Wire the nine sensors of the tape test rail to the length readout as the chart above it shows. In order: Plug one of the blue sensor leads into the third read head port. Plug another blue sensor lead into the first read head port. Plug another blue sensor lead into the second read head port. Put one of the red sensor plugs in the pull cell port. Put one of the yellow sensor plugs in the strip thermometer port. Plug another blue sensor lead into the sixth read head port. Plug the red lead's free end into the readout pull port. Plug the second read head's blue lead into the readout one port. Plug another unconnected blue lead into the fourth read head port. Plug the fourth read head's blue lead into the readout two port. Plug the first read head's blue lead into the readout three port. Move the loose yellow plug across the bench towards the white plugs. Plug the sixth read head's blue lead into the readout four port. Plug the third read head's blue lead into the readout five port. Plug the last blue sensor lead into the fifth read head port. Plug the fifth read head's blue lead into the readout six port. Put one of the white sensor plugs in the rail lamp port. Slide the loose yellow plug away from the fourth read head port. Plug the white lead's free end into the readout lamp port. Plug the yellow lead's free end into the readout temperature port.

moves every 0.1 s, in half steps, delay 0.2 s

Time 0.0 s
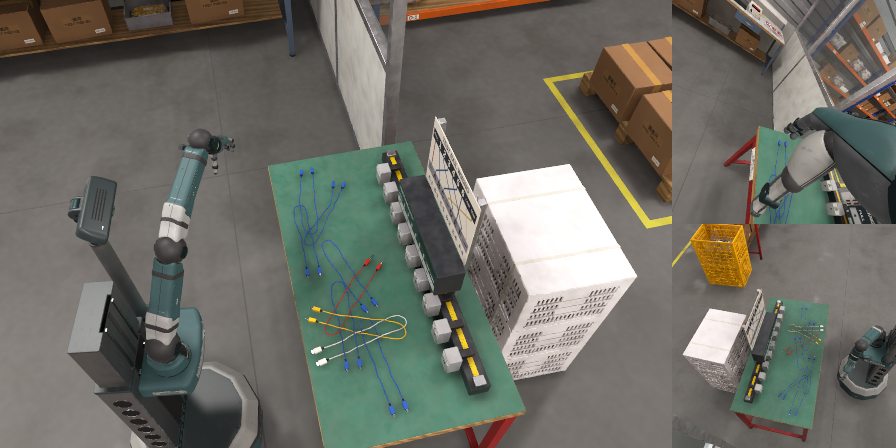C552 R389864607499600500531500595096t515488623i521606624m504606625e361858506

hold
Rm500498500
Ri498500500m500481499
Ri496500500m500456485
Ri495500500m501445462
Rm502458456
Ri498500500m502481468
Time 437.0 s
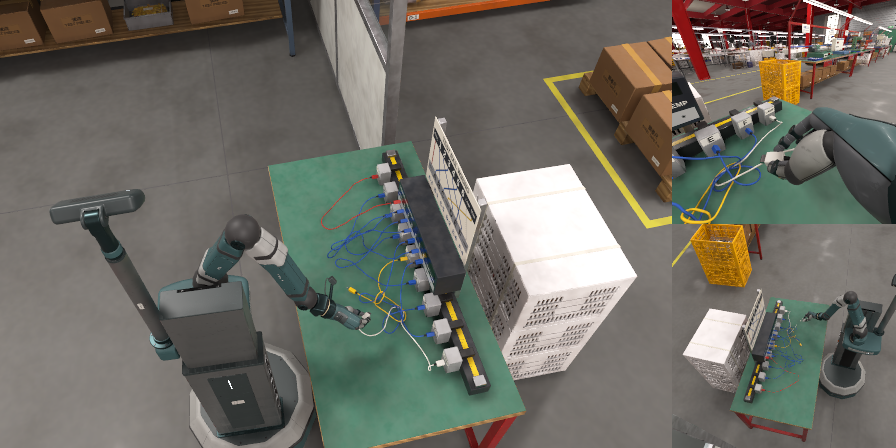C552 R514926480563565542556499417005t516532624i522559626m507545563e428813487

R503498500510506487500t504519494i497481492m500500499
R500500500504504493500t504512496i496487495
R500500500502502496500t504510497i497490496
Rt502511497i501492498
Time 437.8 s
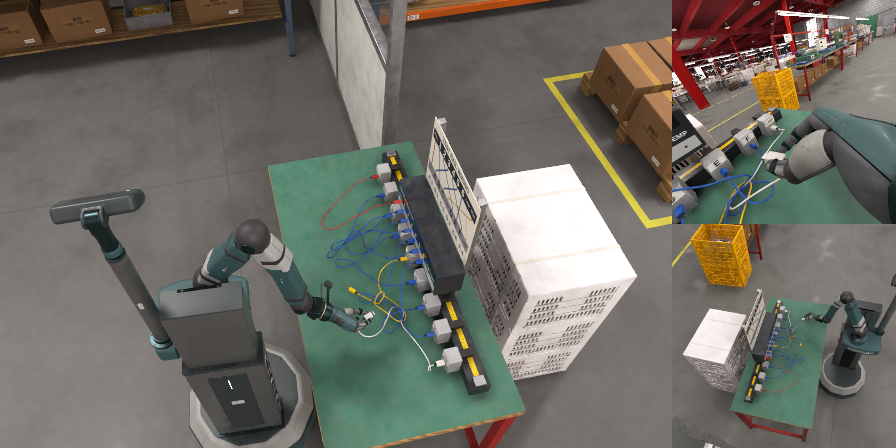C552 R515925480571556543552500415005t520532624i515560626m507545562e433815486

Rt498509497i501489496 B503500500
B514500500
B528500500
B542500500
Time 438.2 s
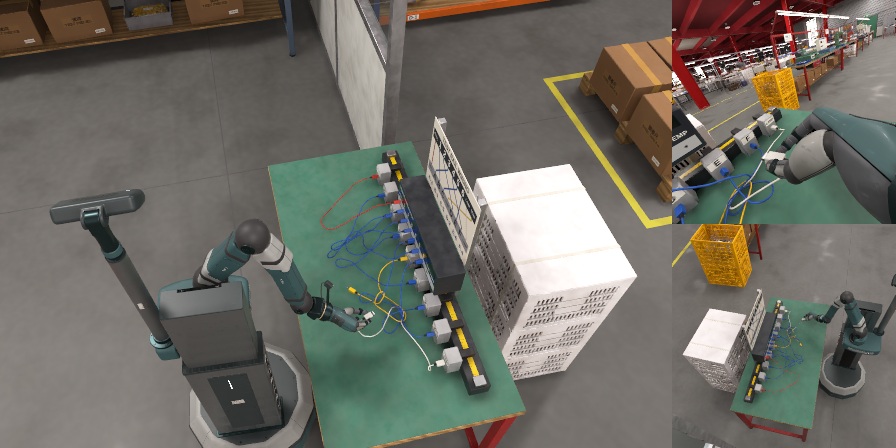C552 R514925483571556543552500415006t518532624i516559626m507545562e432815488

R500500503 B553500500
B560500500
B561500500
B559500499
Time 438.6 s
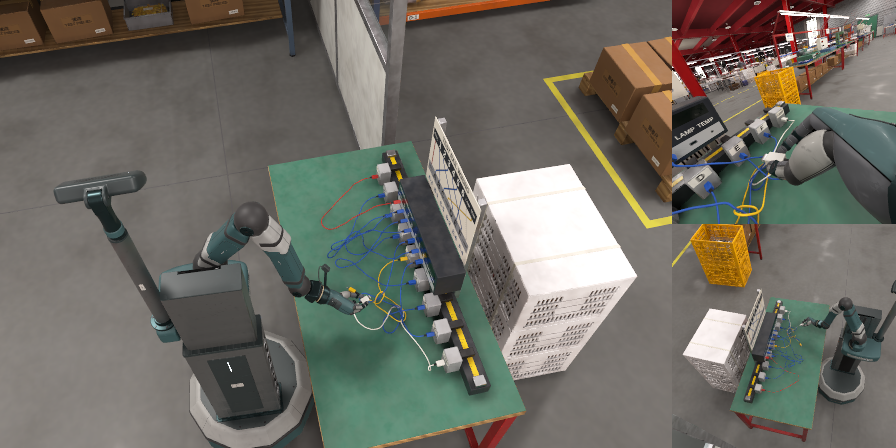C552 R511925502571556543552500415006t518531624i516559626m507545562e429815508

B553500499
B543500500
Rt499511497i502490497 B529500500
B515500500
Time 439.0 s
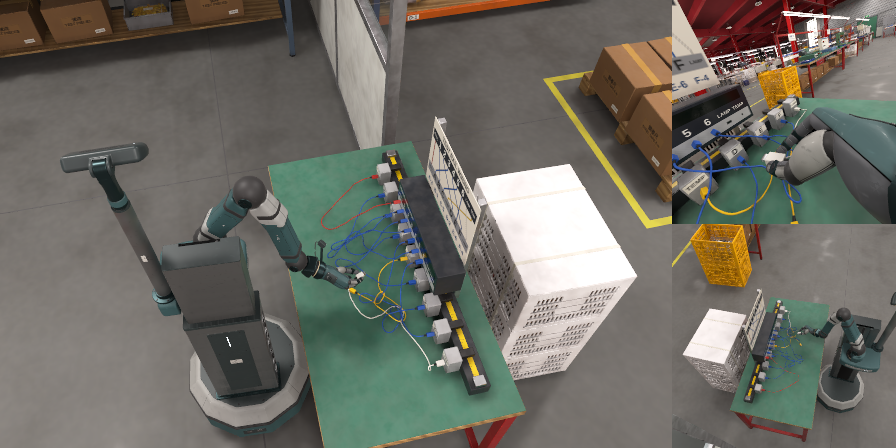C552 R508925524571556543552500415006t518531624i516559626m507545562e426815530

B508500494
B514500482
B526499466
R500498506 B539498453
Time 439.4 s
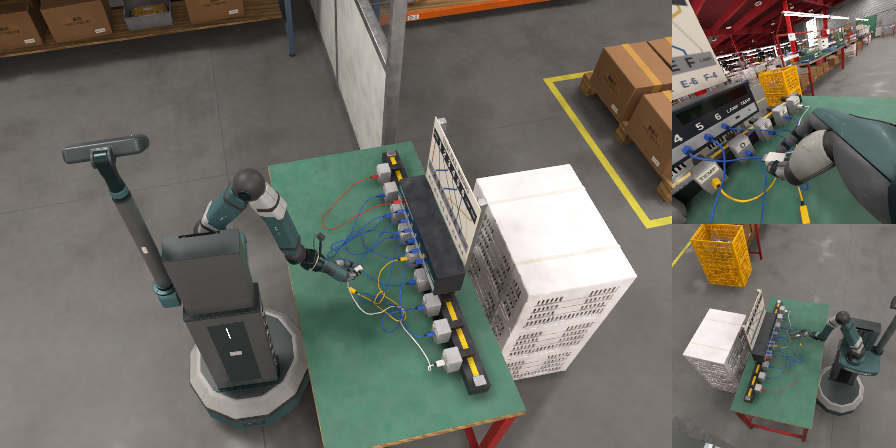C552 R507925527572556542550500414006t517532624i516560626m507545562e426815535

R500500500 B549497441
B555497434
R500500500 B560496428
B562496425
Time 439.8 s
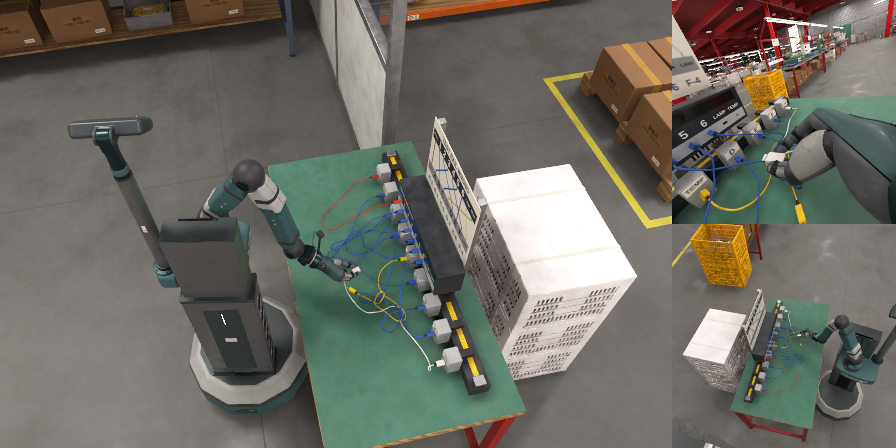C552 R504925526578556529535500406006t517532624i516560626m507545562e425815547

B561496426
B557496431
B551497438
B542498451
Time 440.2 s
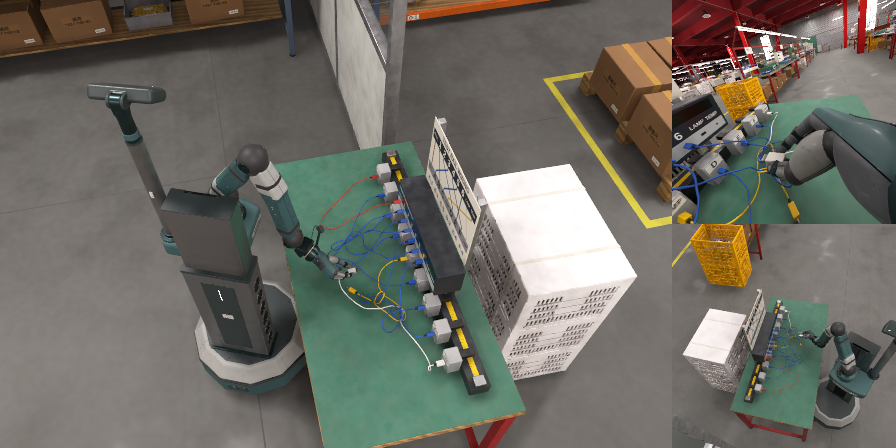C552 R500925525582556510512500401006t517532624i516560626m507545562e427815563

B531498463
R499500499 B519499477
hold
R500500500
